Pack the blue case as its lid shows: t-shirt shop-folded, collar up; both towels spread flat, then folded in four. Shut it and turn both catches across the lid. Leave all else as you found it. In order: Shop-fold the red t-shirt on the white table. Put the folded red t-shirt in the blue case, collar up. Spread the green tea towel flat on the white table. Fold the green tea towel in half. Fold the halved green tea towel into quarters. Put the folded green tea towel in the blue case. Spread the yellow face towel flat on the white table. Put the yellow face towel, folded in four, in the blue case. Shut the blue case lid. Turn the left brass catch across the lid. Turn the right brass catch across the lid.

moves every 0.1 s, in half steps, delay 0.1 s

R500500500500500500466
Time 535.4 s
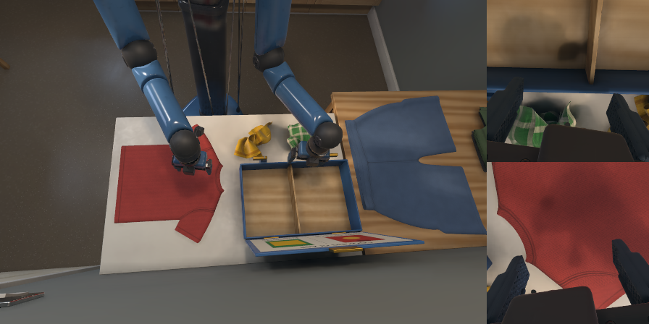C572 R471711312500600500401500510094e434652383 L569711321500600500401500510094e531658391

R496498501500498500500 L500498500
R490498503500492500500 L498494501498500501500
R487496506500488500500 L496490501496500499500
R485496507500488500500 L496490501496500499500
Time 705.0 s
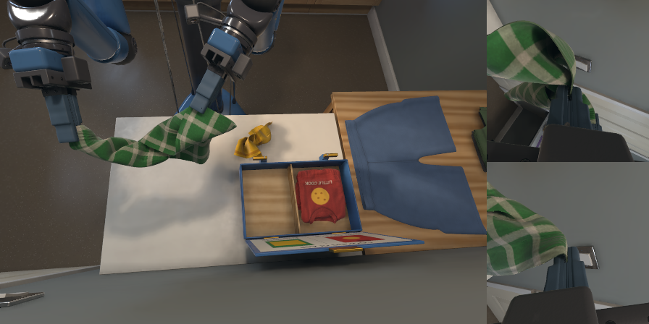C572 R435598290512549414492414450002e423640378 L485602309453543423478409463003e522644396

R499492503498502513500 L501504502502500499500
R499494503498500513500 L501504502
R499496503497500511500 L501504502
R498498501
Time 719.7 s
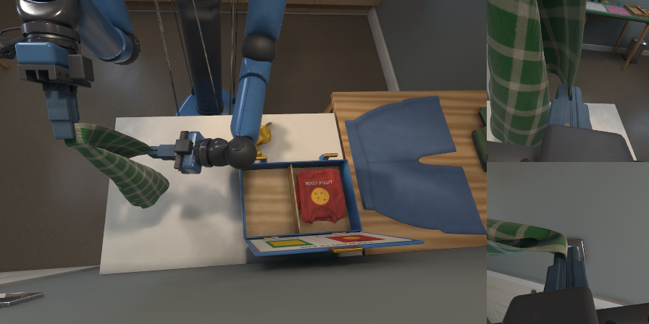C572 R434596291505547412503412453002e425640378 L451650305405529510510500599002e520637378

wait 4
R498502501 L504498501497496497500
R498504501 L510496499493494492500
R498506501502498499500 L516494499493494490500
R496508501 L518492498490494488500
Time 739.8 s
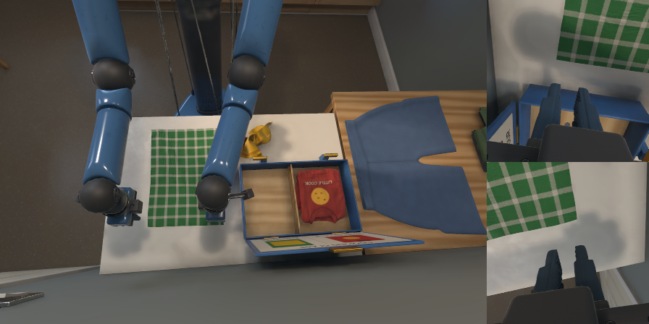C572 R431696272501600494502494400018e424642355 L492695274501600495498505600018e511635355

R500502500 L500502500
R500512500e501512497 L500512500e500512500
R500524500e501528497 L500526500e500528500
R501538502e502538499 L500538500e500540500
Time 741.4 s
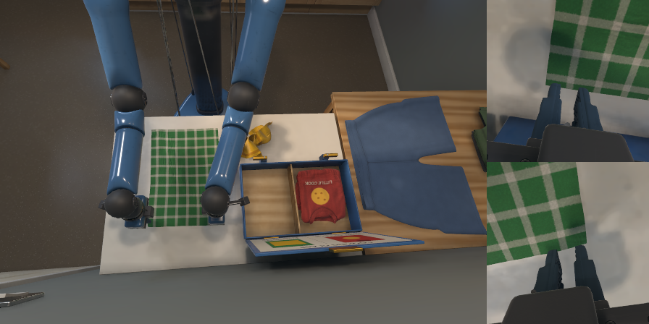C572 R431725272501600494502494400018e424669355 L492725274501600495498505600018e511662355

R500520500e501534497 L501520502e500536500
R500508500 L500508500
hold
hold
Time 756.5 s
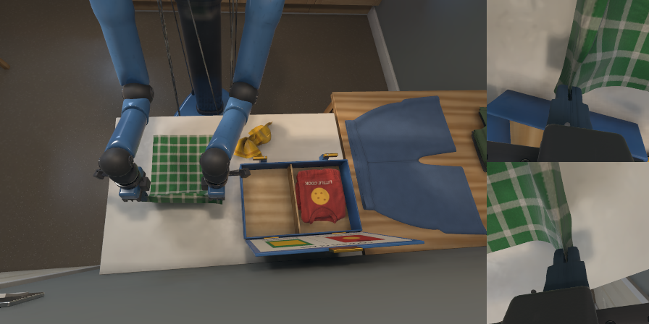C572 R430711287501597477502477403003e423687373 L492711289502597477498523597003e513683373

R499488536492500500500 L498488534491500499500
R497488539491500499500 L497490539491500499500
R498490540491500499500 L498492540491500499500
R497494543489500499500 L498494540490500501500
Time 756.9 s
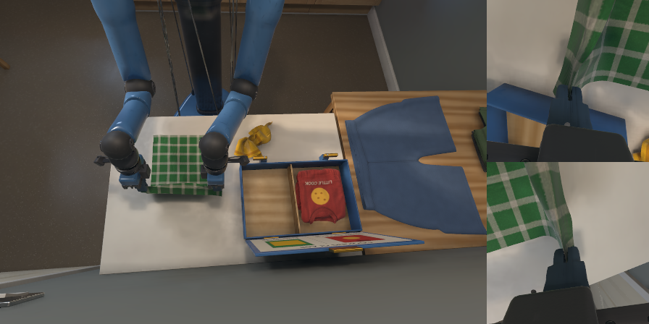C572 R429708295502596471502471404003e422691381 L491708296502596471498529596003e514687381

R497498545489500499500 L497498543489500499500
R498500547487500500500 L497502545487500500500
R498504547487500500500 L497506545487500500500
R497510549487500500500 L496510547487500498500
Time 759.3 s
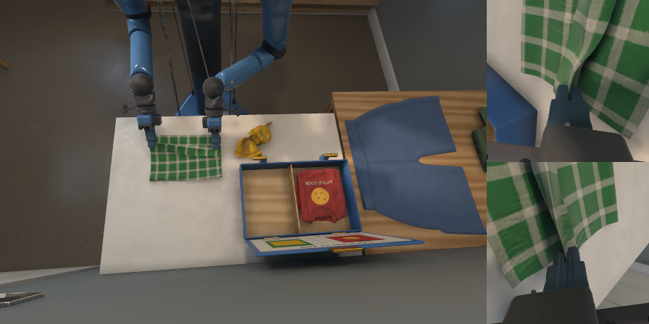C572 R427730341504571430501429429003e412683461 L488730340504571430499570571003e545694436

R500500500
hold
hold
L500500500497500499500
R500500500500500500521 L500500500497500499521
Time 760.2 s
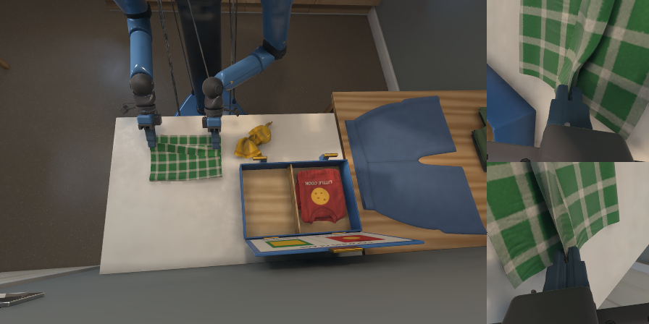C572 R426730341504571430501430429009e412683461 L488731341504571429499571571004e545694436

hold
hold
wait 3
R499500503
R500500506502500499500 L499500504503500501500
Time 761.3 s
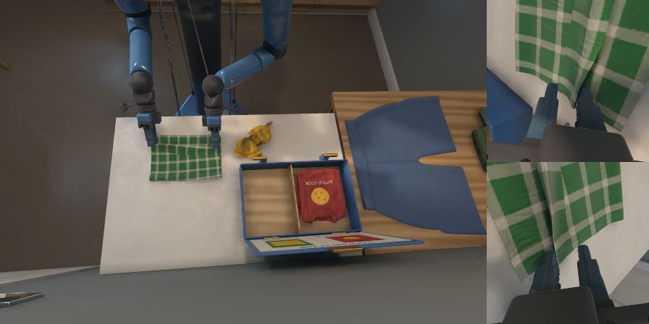C572 R426730343504574433501433426024e412683462 L488730343504574433499567574024e545694435

R498490513513500500500 L498488513511500501500
R498486513513500500500 L498488513513500500500
R499486511513500500500 L499488511513500500500
R501486510511500501500 L500486508511500501500
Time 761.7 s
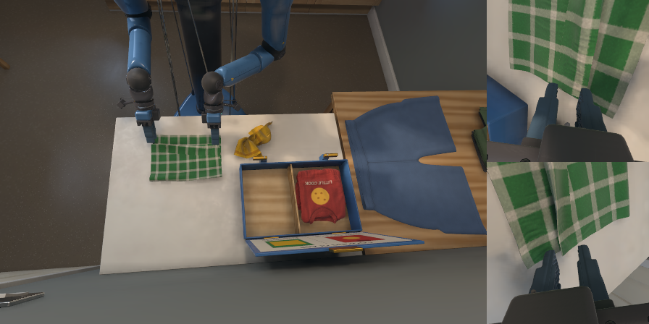C572 R426727346503580440501440420024e413683461 L488727346503580440499560580024e544694435

R500488508509500501500 L500488506511500501500
R499490504506500500500 L500490506508500500500
R499494503504500499500
L501498502502500499500
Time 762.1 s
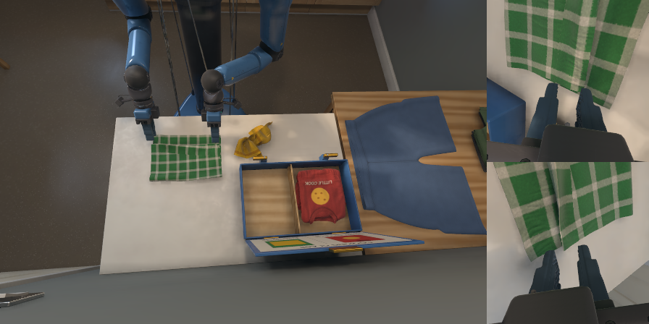C572 R426725348503583445501445417024e413685459 L488725347503583445499555583024e542695434

hold
L500498500
hold
R501498497503500501522 L499498496501500502522
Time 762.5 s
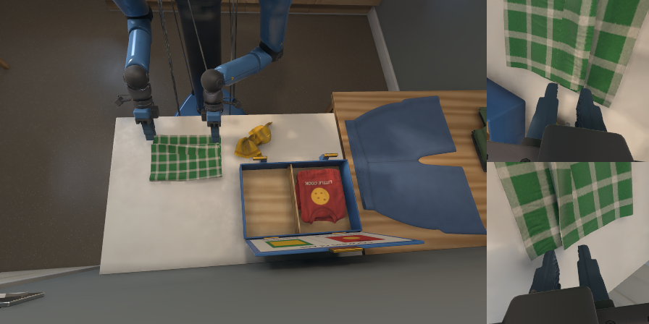C572 R426725348503584445501445416024e413685459 L488725347503584446499555584024e541695433

R503494491506500500500 L499496490504498501500
R505492484508500500500 L497494484506498500500
R504492478509500501500 L497492482509500501500
R505492475511498501500 L497492478511500503500
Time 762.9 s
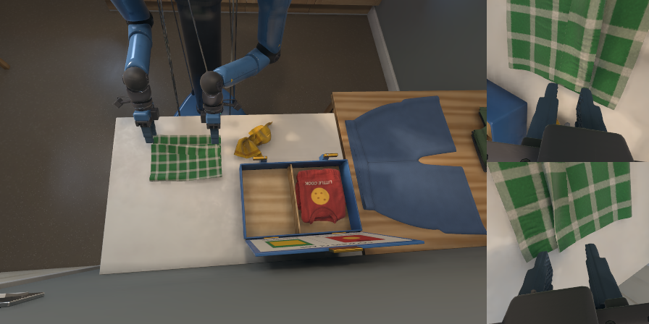C572 R427723346503586449501449414045e414687454 L487724345503586449498552586026e539695432

R508492472513498500500 L496490474513498502500
R509492470513500502500 L495490472515498500500
R509492468515500502500 L497490470515498502500
R508492464517498501500 L496492468517498501500
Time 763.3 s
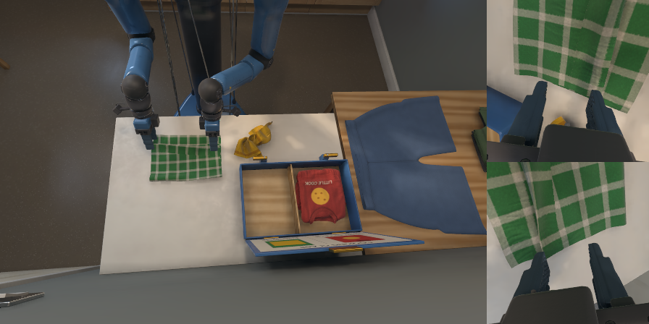C572 R428722339502590457502457410046e415692442 L487722339503591458496542591046e531697425

R509494462517498501500 L495494464517498501500
R510496459520500502500 L494498462518498503500
R512498457520500502500 L494498462520498502500
R512500452519500500500 L493500458519500500500
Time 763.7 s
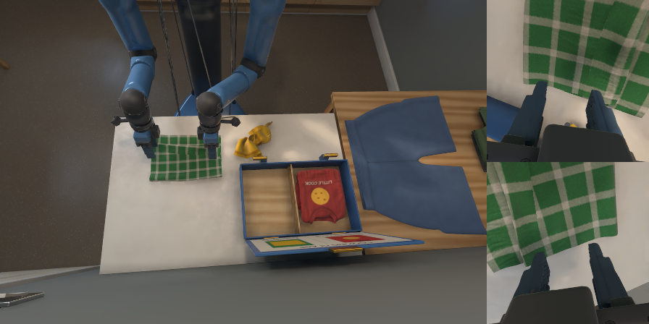C572 R430721331501596471503471405046e418696423 L486721331502596470494530595046e523697413

R514504450519500500500 L494502454519500500500
R512506446520500502500 L493506452520500502500
R512506446520500502500 L494508454520500502500
R512508450519500500500 L495508458517500501500
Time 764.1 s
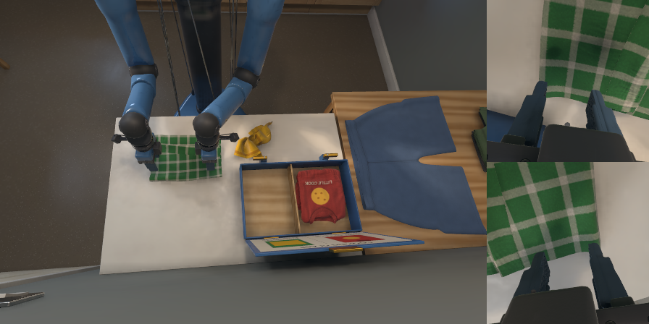C572 R433722319500599485504485401046e421696403 L484722321501599485494515599046e517694398

R511510461517500501500 L496508466517500501500
R508514472515500500500 L497510476515500502500
R505516484511500501500 L498512486513500500500
R501518491509500501500 L498518492508500500500
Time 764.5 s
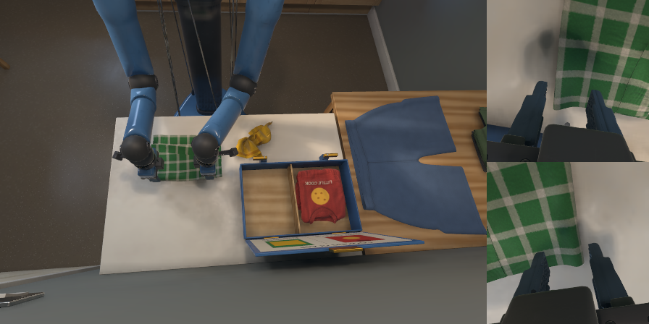C572 R435725311500600498504498400046e423693388 L483725314500600498494502600046e513690386

R501520496506500500500 L498524494504500501500
R501526497 L501528496503500501500
R502530499502500499500 L501530496503500501500
R501528502 L499528498
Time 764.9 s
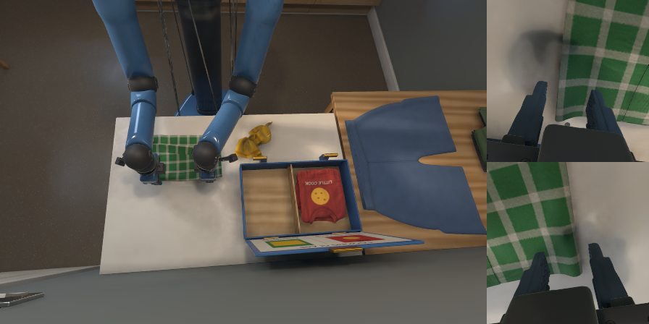C572 R436730310500600502504502400046e424692385 L483730313500600502494498600046e513688384

R500524500502500499500 L498524501502500499500
R500516500 L499516503
R500506500 L500506500
hold
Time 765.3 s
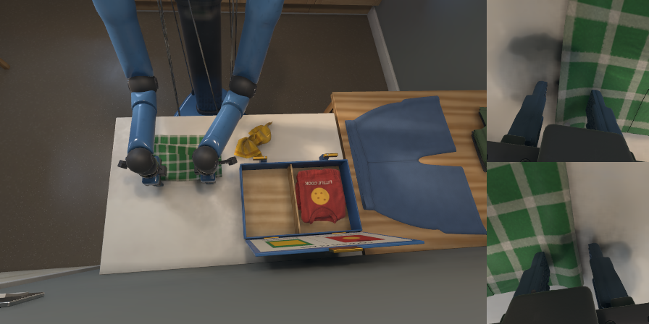C572 R436735310500600504504504400046e424692385 L483735313500600504494496600046e513688384

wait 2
L500500500
R501502502 L500502500
hold
R500502500 L501502502
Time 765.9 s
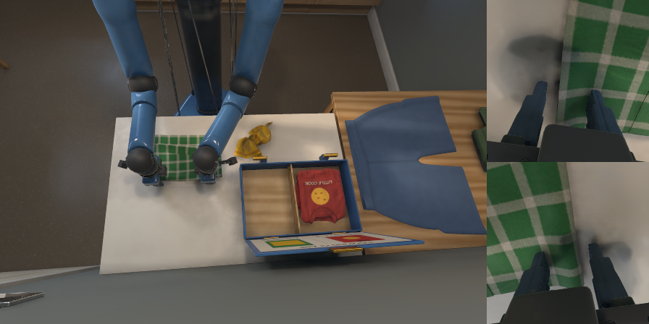C572 R436735310500600503504503400046e424692386 L483735313500600503494497600046e513688384

L501502502
L500502500
hold
hold
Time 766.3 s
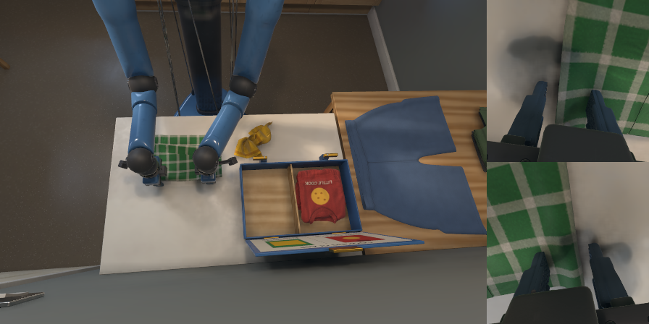C572 R436735310500600503504503400046e424692386 L483736313500600503494497600046e513689384

hold
R499500503500500500492 L499498503500500500492
R500500506 L500498506
R499500511 L499500511
R499500511500500500492 L499500511
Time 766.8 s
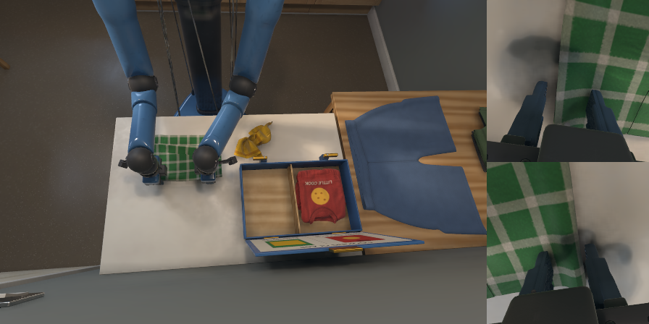C572 R436735311500600503504503400038e424693386 L483735314500600503494497600046e513689384

R499498511 L499500511500500500492
R501500510500500500492 L501500510500500500492
R501502510 L501500510500500500492
R499504511500500500492 L499500509500500500492
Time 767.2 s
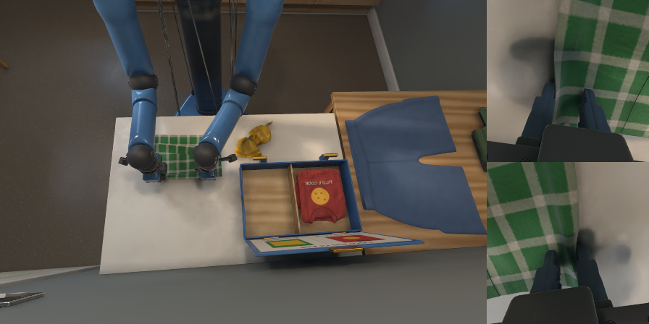C572 R436735313500600503504503400022e423693388 L483736316500600503494497600026e513690386

R499504509 L498502507500500500492
R499504504501500502494 L499504504500500500492
L501504502500500500492
R500504500502500499497 L500506500500500500494
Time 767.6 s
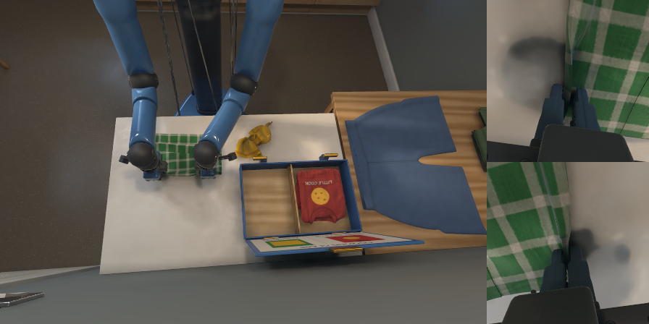C572 R435736314499600503504503400007e423694390 L483736317500600503494497600010e514690387

L500506500500500500496
R498504501500500500497 L501506502502500499497
hold
L501506502500500500497
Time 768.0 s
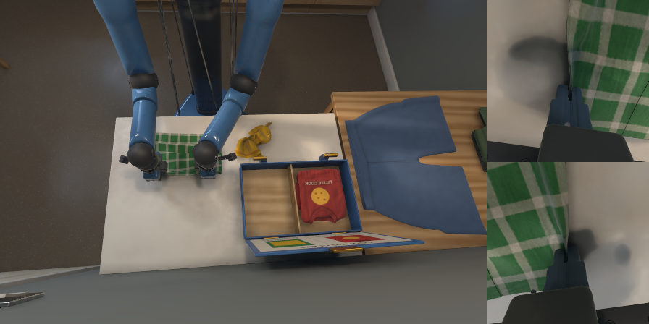C572 R435736314500600503504503400002e423694390 L483736317500600503494497600003e513690387

hold
hold
R500500500 L501502502
R500488500e500486500 L501490502e500486500
R500470500e500468500 L501472502e500468500
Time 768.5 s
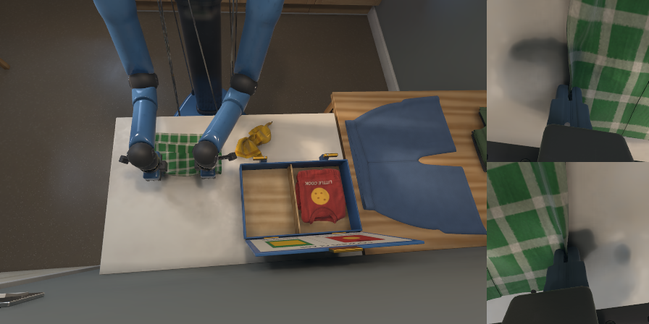C572 R435736315500600503504503400002e423694390 L483736317500600503494497600002e514690388

R500454500e500458500 L500456500e500458500
R501448502e499458498 L501450502e499458498
R501452502e499458498 L501452502e499458498
R500458500e499458498 L500456500e499458498
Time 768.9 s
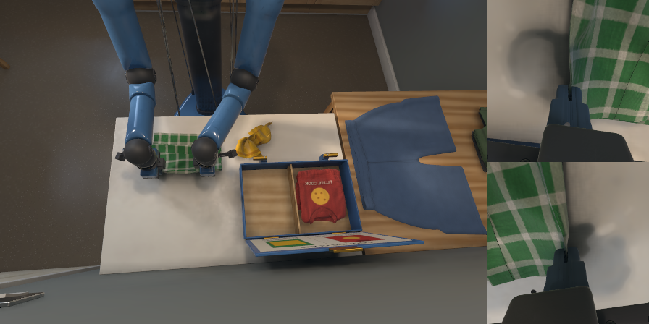C572 R435727315500600503504503400002e423686390 L483727317500600503494497600002e514682388

R499462498e500458500 L499460498e499458498
R499460498e500458500 L500460500e499458498
R500460500e500458500 L500462500e500458500
R501470502e499460503 L500470500e501460502
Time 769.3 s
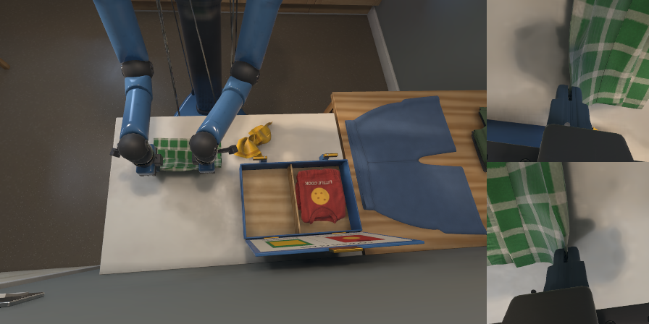C572 R435717314500600503504503400002e423677389 L483718317500600503494497600002e513673388

R501486502e499476503 Le500476500
L501498502
hold
hold
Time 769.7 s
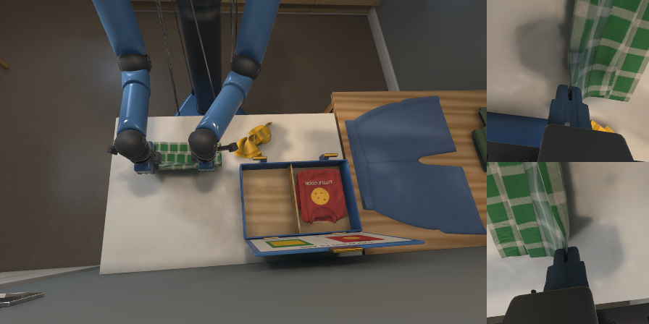C572 R435714315500600503504503400002e423671390 L483714317500600503494497600002e514668388

hold
R501490502496500499500 L501488502496500499500
R501480504491500499500 L501480504492500500500
R502472506487500500500 L502472506487500500500
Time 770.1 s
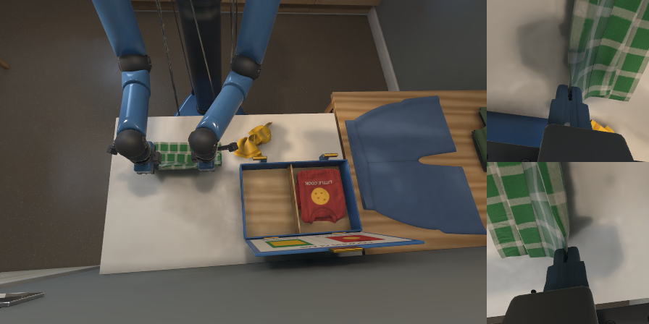C572 R435713314500600502504502400002e423671390 L483713317500600502494498600002e514668388

R502468506485500498500 L502466506485500498500
R504462507481500500500 L502460508483500499500
R505458509479500498500 L504456507479500498500
R505454509477500499500 L507454510477498499500
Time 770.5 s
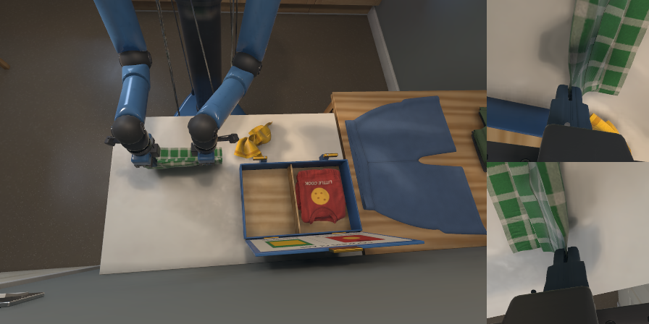C572 R436706316500600491504491401002e423673396 L483706318500600491494509599002e515670393

R505450511477500499500 L506450513477500499500
R509448514474498498500 L506448513476500497500
R509448514474498498500 L509448514474500498500
R509450514475500500500 L509448516474500498500
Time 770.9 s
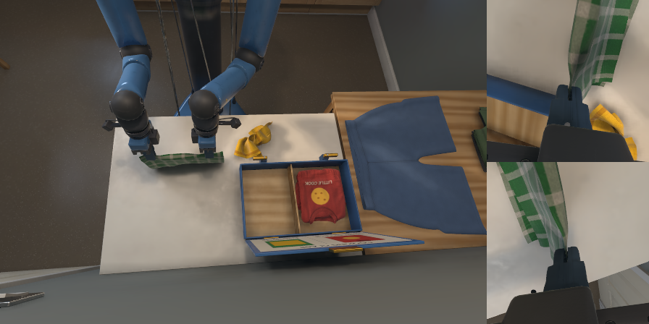C572 R437695318502596472504472404002e421674405 L485695321502596473494527596002e517672401

R511452515475500500500 L511450515474500498500
R514454517477498499500 L511454515477500499500
R511458515479498498500 L511458515479500498500
R510464513480500498500 L510464513480500498500
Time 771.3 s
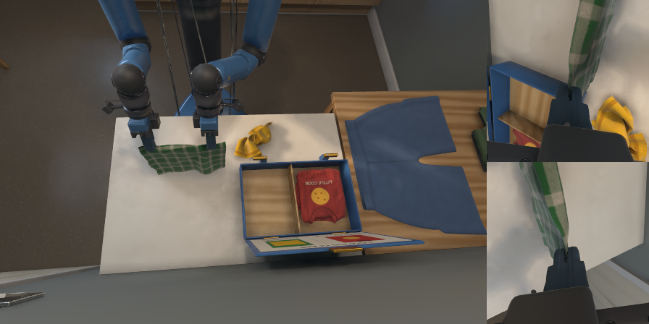C572 R440684322503589455504455411002e420675413 L487684324503589455495545589002e521674409

R508468512483500499500 L510468512483500499500
R508474512485498500500 L510474512485500500500
R507480508489500499500 L507480508489500499500
R504488505494500500500 L504488505
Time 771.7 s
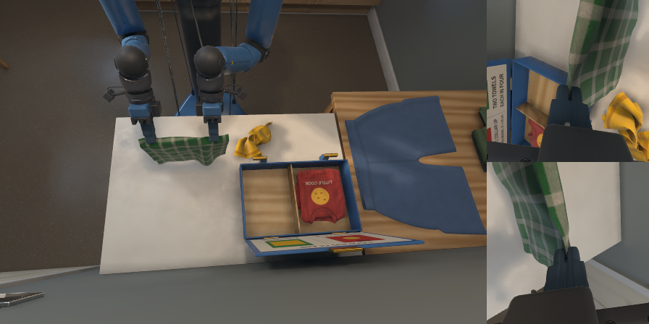C572 R442677325504582444505443418002e417674420 L489677327503583444495556582002e524674415

hold
hold
hold
L500500500498500501500
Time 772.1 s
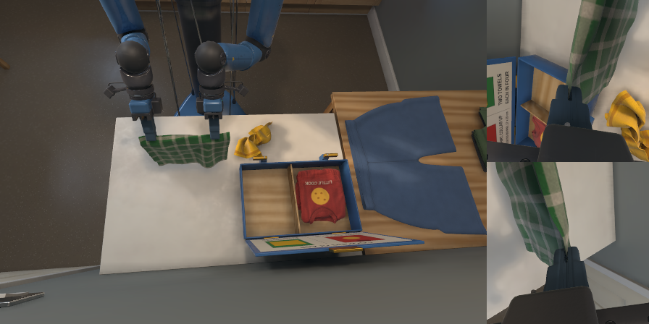C572 R442676325504581441505441419002e417674421 L490676328504581442495558581002e524674415

hold
hold
hold
hold
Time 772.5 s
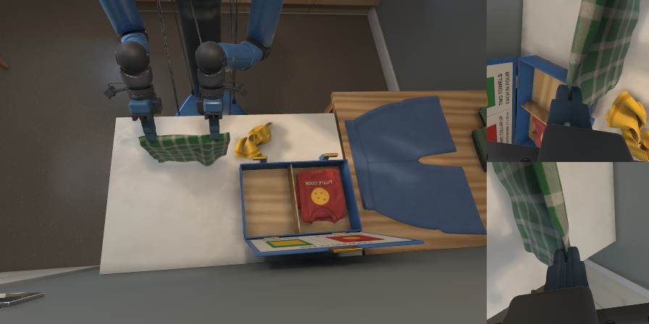C572 R442676325504581441505441419002e417674421 L490676328503581441495559581002e525674416

hold
hold
hold
hold
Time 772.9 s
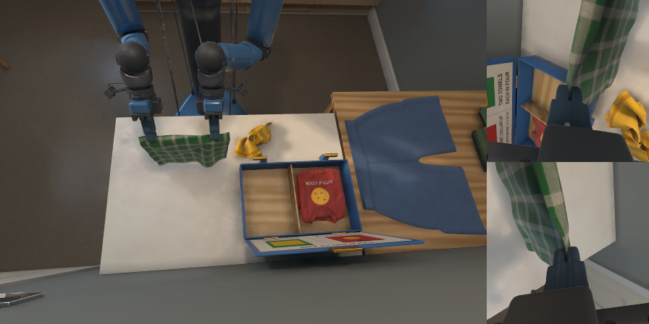C572 R442676325504581441505441419002e417674421 L490676328503581441495559581002e525674416

hold
hold
hold
hold
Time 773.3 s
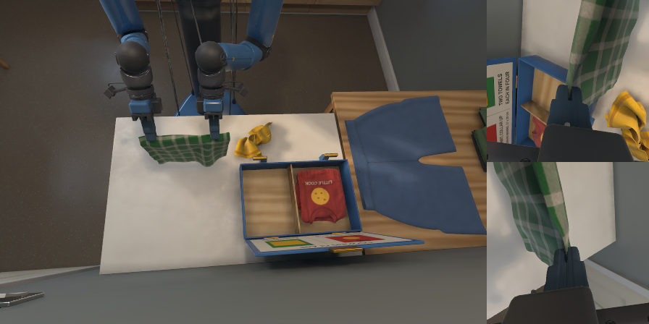C572 R442676325504581441505441419002e417674421 L490676328503581441495559581002e525674416

hold
hold
hold
hold
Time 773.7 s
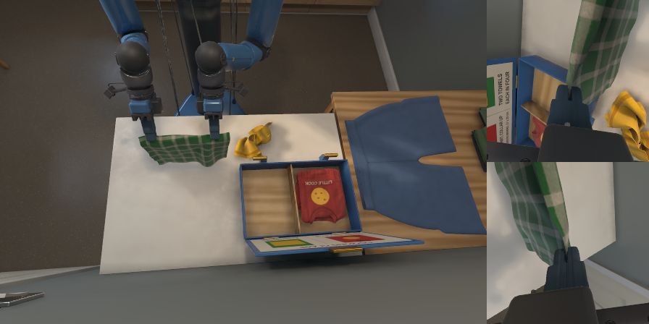C572 R442676325504581441505441419002e417674421 L490676328503581441495559581002e525674416

hold
hold
hold
hold
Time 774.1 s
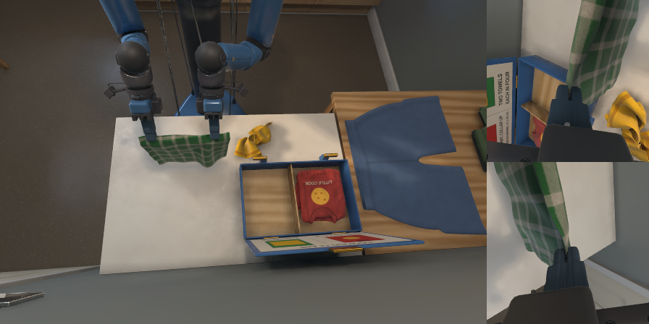C572 R442676325504581441505441419002e417674421 L490676328503581441495559581002e525674416

hold
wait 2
R501500491 L501500491
R503500482 L501500483502500499500
R502500474502500499500 L502500474
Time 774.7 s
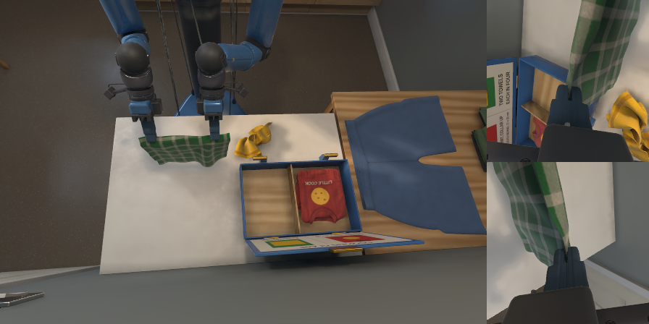C572 R442676324504581441505441419002e417674420 L490676327503581442495558581002e524674415

R503500470 L503500470502500499500
R503500463503500501500 L504500465503500501500
R503502461504500501500 L505500461503500501500
R504502459 L505502456502500499500
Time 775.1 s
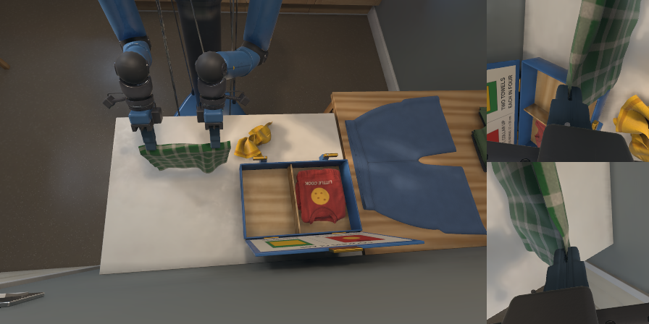C572 R443676317503582443505443418002e420675413 L490676320503582444495557582002e522674410

R505502455502500499500 L505502455504500499500
R503500451503500501500 L504502453504500501500
R503502451504500501500 L505502450
R503504451504500501500 L503502451503500501500
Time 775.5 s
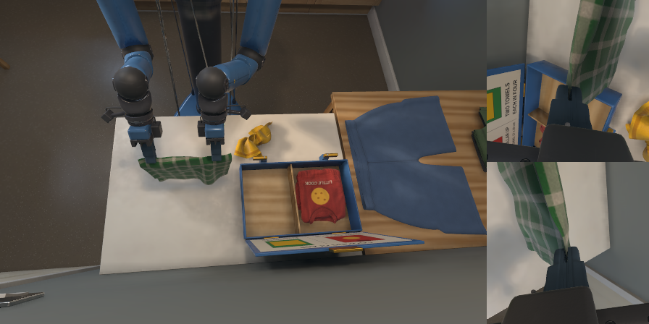C572 R444677307503584445505445416002e423674403 L491677309503584446495554584002e518672402

R503504451504500499500 L504502453504500501500
R502506453504500499500 L505506455504500501500
R503508457504500501500 L501510456504500501500
R502512460504500501500 L502512460504500499500
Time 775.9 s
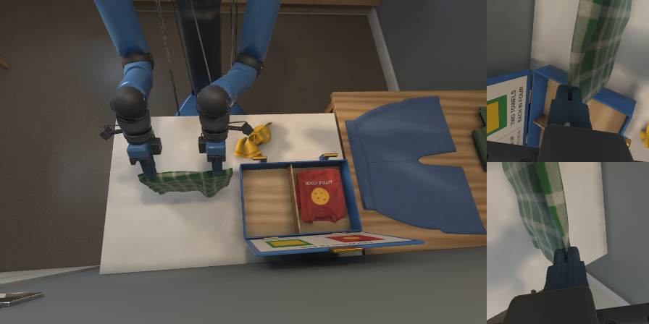C572 R444678296504586449505449414002e425672392 L492678299503586449495551586002e516670393

R503514463504500501500 L503514463504500499500
R503514468504500501500 L503514468504500501500
R502512472 L502512472504500501500
R502510479502500499500 L502510479
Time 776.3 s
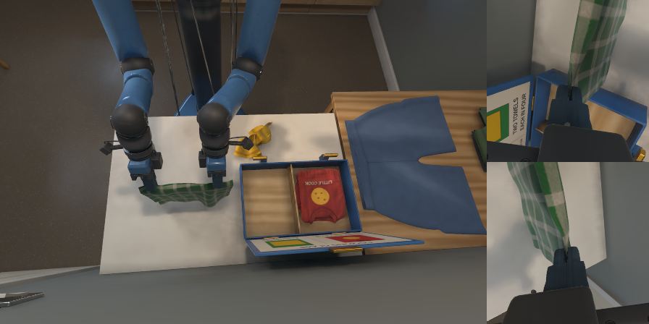C572 R445682288503588452505452412002e427669384 L493682291503588452495548588002e515667386

R502508485502500499500 L502508485502500499500
R499508496 L499508496
R498508507 L498510507
R500510515 L498512515
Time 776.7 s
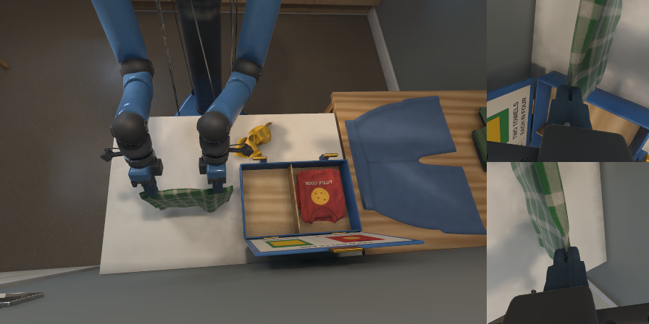C572 R445684285503588453505453412002e427668382 L493684288503589454495547588002e515666383

R499514517 L499512517
R500516519 L500516519
R500518521 L500518521
R499520523 L499520523
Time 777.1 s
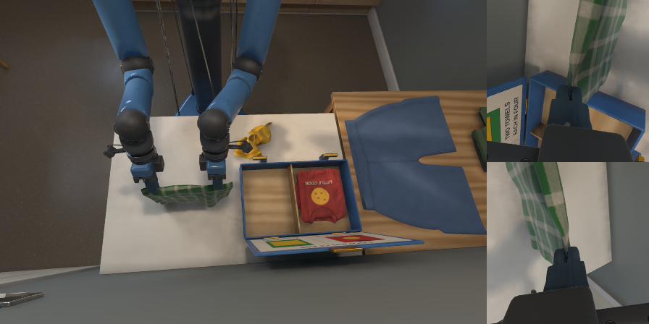C572 R445687289503588453505453412002e426670386 L493687292503588453495547588002e515668387

R497522524 L497522524
R498524526 L498524526
R498524528 L498524528
R499526530 L499526530498500501500
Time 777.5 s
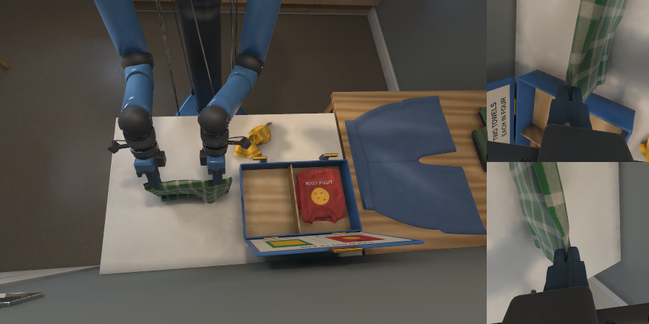C572 R445692294503588453505453412002e425672393 L492692297503588453495547588002e517670393

R499528532 L499528532
R498530534498500501500 L497530532
R498530534 L498530534
R498530534 L498530534498500501500
